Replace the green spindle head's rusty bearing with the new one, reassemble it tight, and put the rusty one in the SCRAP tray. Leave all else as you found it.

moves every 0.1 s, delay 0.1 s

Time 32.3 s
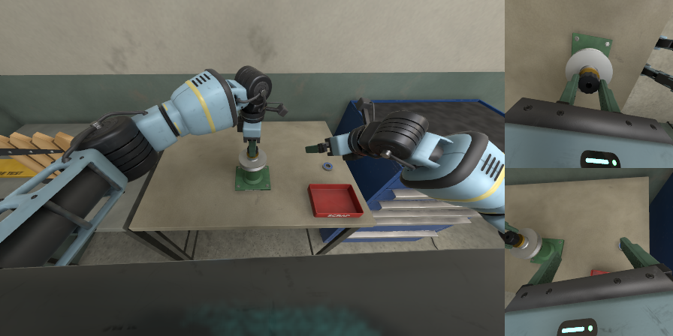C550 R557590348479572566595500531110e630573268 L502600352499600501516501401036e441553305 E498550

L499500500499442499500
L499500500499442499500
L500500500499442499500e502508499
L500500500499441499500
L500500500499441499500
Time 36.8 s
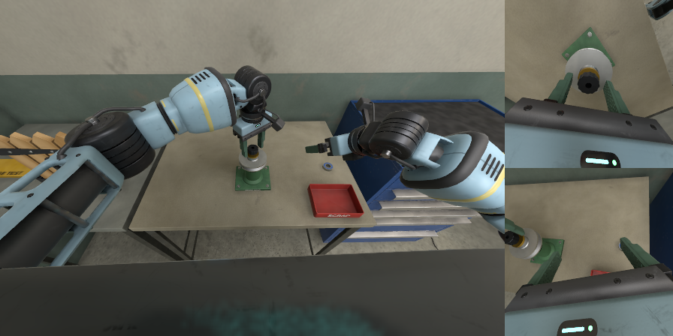C550 R557590348479572566595500531110e630573268 L502600352500600500411500455058e440550306 E498550

hold
hold
hold
hold
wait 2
L500500500500476500500
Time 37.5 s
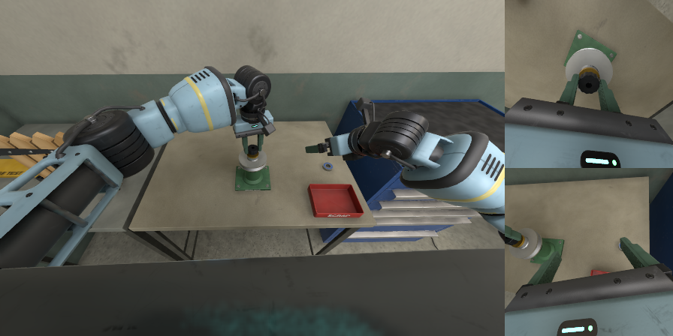C550 R557590348479572566595500531110e630573268 L502600352500600500404500473036e440550306 E498550

L500500500500453500500
L500500500500444500500e502506499
L500500500499443500500
L500500500499443500500
L500500500499442500500
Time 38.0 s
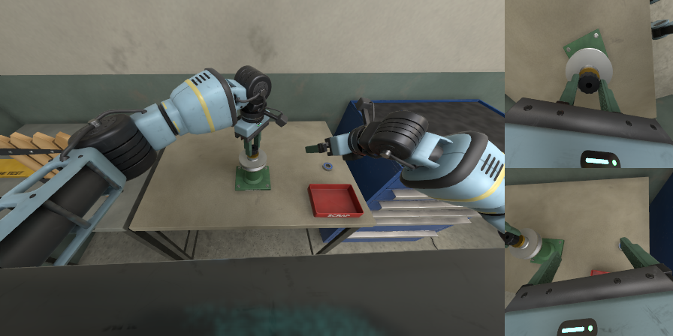C550 R558590348479572566595500531110e630573269 L502600353500600500459500409036e441552306 E498550

L500500500499443500500
L500500500499443500500
L500500500499443499500
L500500500499443499500
L500500500499442499500
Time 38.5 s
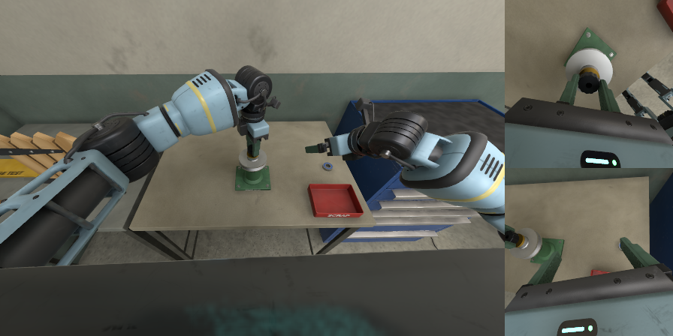C550 R557590348479572566595500531110e630573269 L502600353499600501561501421036e441553305 E498550

L500500500499443499500e501508499
L500500500499443499500
L500500500499443499500
L500500500500442499500
L500500500500443499500
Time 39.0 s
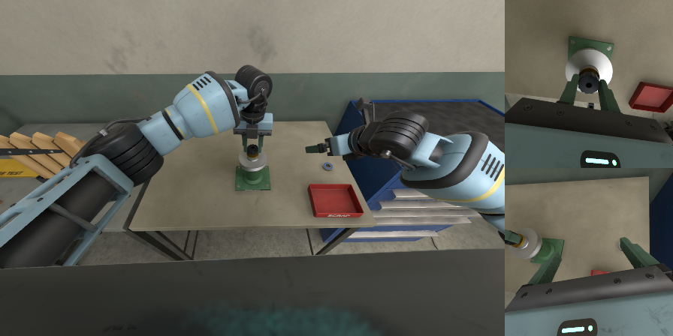C550 R557590348479572566595500531110e630573268 L502599352499600500599501515036e443556305 E498550

L500500500500443499500
L500500500500443499500
L500500500500442499500
L500500500500443499500e502510498
L500500500500443499500
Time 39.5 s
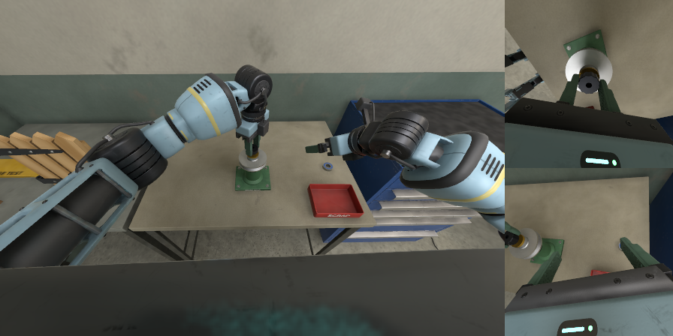C550 R557590348479572566595500531110e630573268 L502599352499600499534501594036e444559304 E498550

L500499500500447499500
L500497500500467500500
L500496500
L500496500
L500498500500500500500
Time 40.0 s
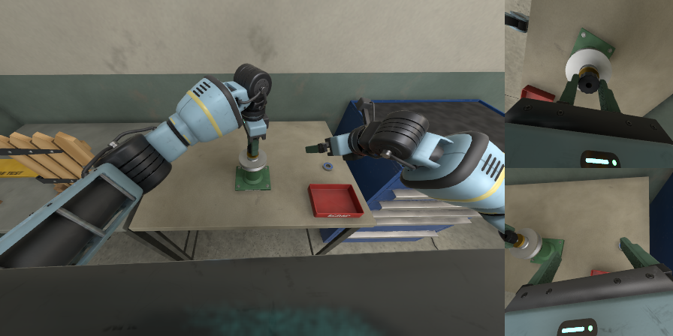C550 R557590348479572566595500531110e630573268 L502598352500600500473500596036e445561304 E498550

hold
hold
L498488499500501500500
R499500500 L494478498500502500500
R492501500500499500500 L483481498500506500500
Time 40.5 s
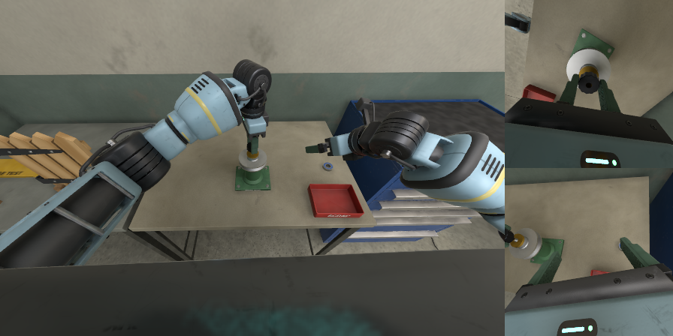C550 R557590348479572566595500531110e630573268 L501593352500600500474500597036e443558304 E498550

R483504501500497500500 L470494496500511500500e467495501
R475506502500496499500 L456503494500515500500e448491499
R470506502500496499500 L448509492500519500500e440490495
R469506501500495500500 L445516491499522500500e442500489
R469506501500495501500 L446520491499523500500
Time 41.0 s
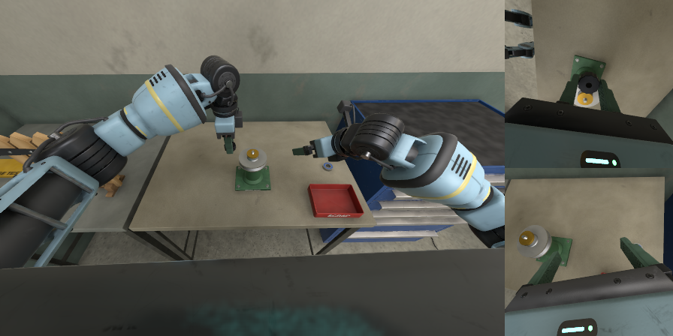C550 R544593349474572564593500538110e622578276 L478596349500600500505500600036e418556302 E498550

R470506501500495500500 L452525493500525500500
R469507501500495500500 L458530494500526500500
R469507501500495500500 L465535495500527500500
R469507501500494500500 L473538496500527500500
R469506502500495500500 L480541497500527500500
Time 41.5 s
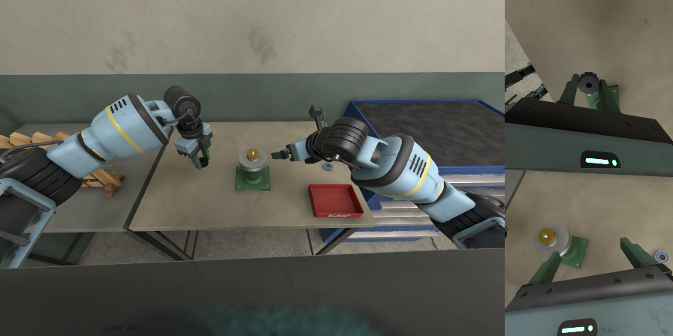C550 R527596350468572562588500547110e611583283 L456613346500600500551500586036e399564294 E498550

R469506501500495501500 L486542498500526501500
R469507501500495501500 L491543499501525501500
R469506501501495500500 L495539500501522500500
R470505501501495500500 L498529500500516500500
R472506501500495500500 L500520500500510500500
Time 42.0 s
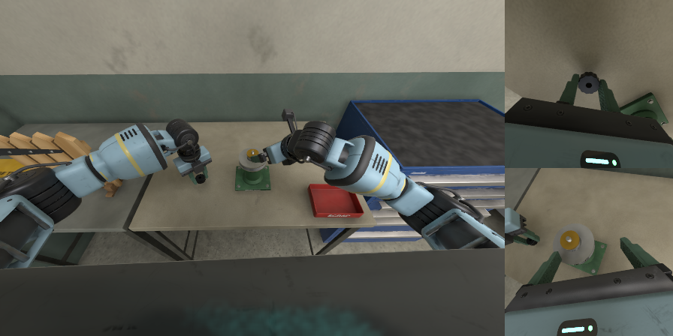C550 R510600350462571559584500555110e599586289 L452634345500600500582500558036e398571290 E498550

R478505501500496500500 L501514500
R484503500500497500500 L500510500
R492502500 L500505500
hold
hold
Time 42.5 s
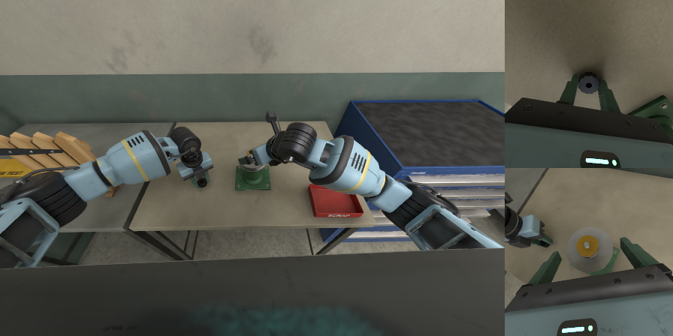C550 R503601351459572557581500558110e593587291 L452638345500600500584500554036e399573290 E498550

R500500500
R499500501 L500503499500500500517
R495504505 L500502499
R492509509 L500499500
R493512507
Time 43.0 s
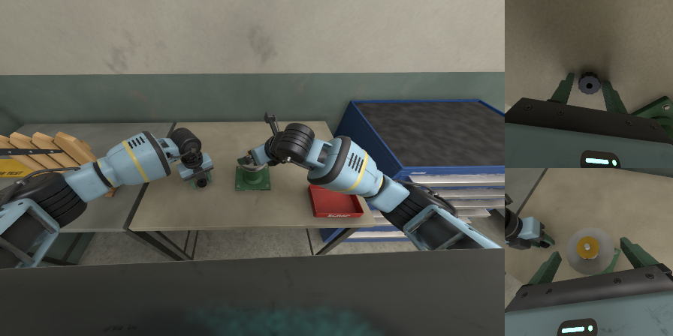C550 R501603352459572557581500558110e591588292 L452638345500600500584501554053e399573290 E498550

R497514503
R499514501
R500512500e502502497
R500508500
hold
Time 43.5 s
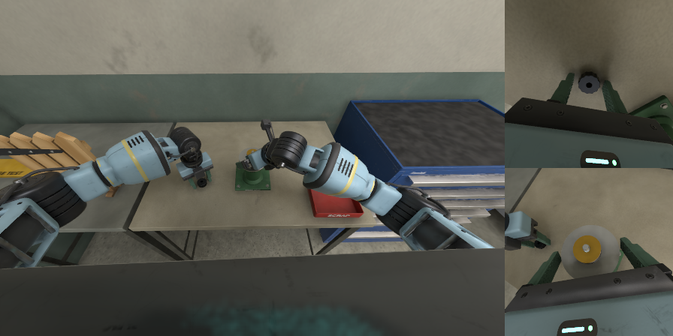C550 R500609354459571557581500558110e591589291 L452638345500600500584500554053e399573290 E498550

hold
R500500500500500500480
hold
hold
hold
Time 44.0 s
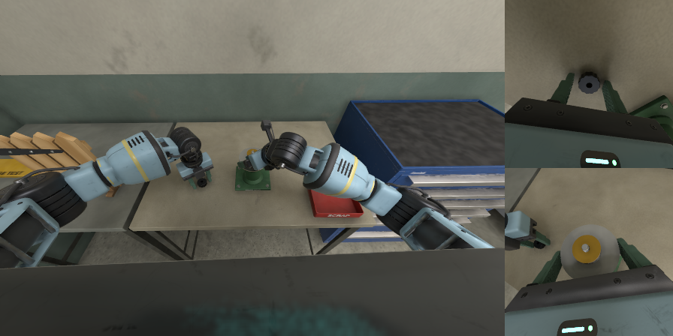C550 R500610354459572557581500558098e591590290 L452638345500600500584500554053e399573290 E498550

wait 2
R500488500
R500476500 L500498500500501500500
R500466500 L500486500500503500500
R501465500 L500474499500506500500
R502466500 L503462499502510499500
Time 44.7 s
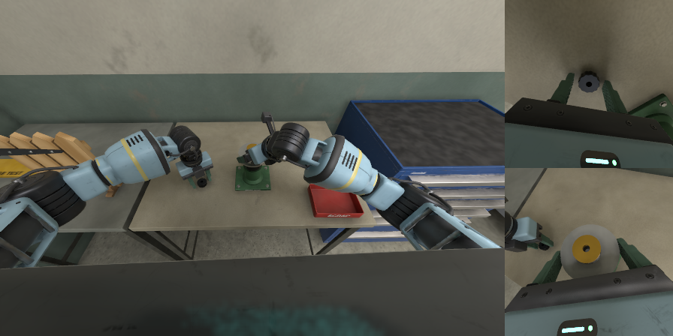C550 R500600353460572557581500558098e590585294 L452634345500600500586500552053e398570290 E498550

R506469501501502501500 L507454500503515499504
R518481505501504501500 L515457501507518498500
R532494509500507500500 L523464501512521498504
R545505512500509500500 L529473501514522497500
R552512514500511500500 L532477502515521497504
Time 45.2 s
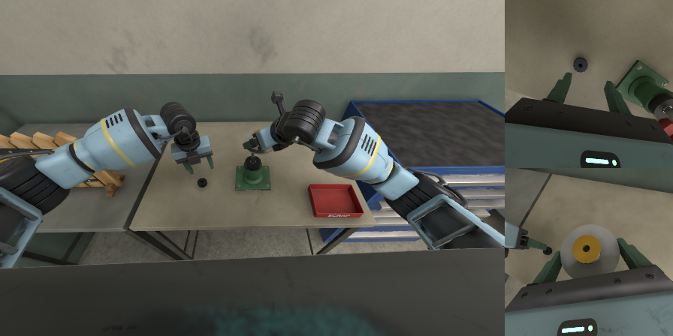C550 R510590356464572560585500552098e597581293 L460613346504599513597493521061e395562292 E498550

R554519515500511500500 L532481501516521497500
R551524513501510500500 L532481501517520497503e500494502
R546532511501510500500 L532481501517520497500
R540540510500509500500 L533481501517520498504
R531547508500507500500e513510481 L533481501517520498500
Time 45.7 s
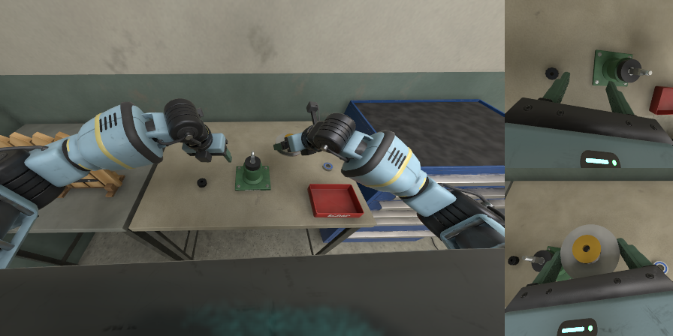C550 R537604363476571566594500534098e611586281 L477602346520590538597487479072e397560293 E498550

R523551506500505500500 L533481501518519498504
R514550503 L533486502518518498500
R507545501500501500500 L533493503517517498500
R502533499 L528508506514513498500
R500521499 L522522508509509499500
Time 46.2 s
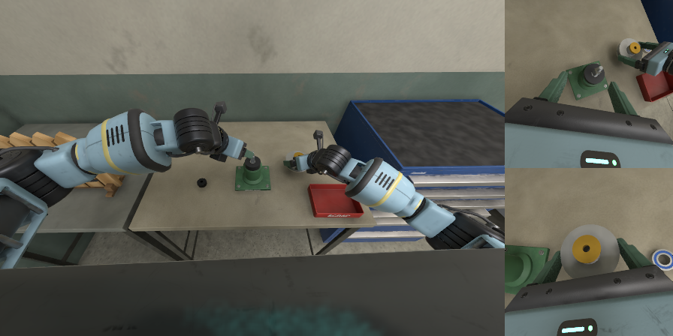C550 R547630366480572567596500528098e612593273 L495595347539574555584497445076e401563294 E498550

R499514500 L514527508505504499500
R499511499 L507523506502501500503e507511500
L502513503e503504500
R500501499500500500500 L501504501e501500500
hold
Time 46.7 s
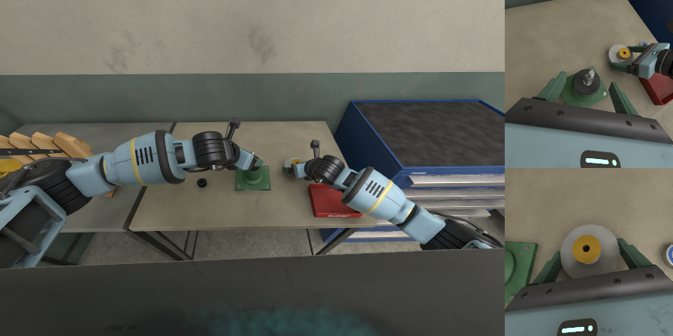C550 R546636366480571567596500528098e611594273 L501605351542570557580500441079e404568295 E498550

hold
hold
hold
R500501499500500500512 L504509506
R500500500 L507518510
L506520508
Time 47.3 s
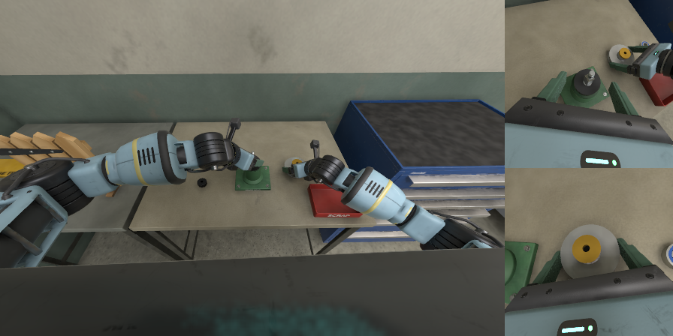C550 R546637366480571567596500528109e611595273 L502609352542570557580500441079e406570295 E498550

L502517504
L501510501
L500504500
hold
L499500500500500500469
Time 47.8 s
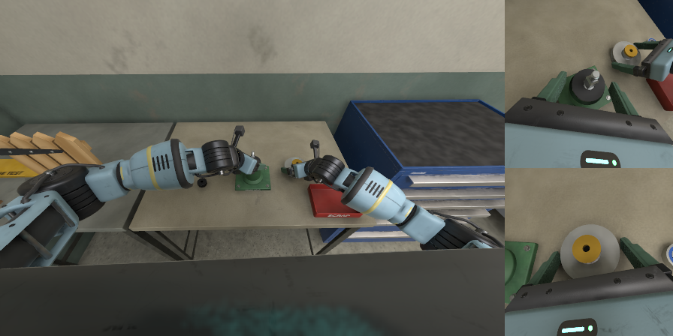C550 R546636366480571567596500528110e611594273 L503615354542570557580500441079e408573294 E498550

hold
hold
hold
hold
hold
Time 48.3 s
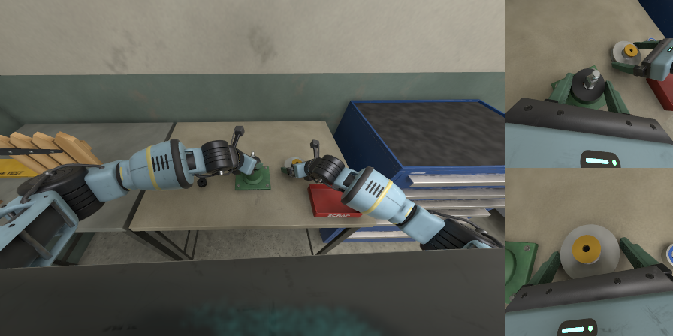C550 R546636366480571567596500528110e611594273 L503614354542570557580500441057e407573294 E498550

L500500500
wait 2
L500489500
R500498499 L500477500
R502487494 L500469500e497482506
R503475489 L500468500e498481506
R503464485499499499500 L500468500e498482505
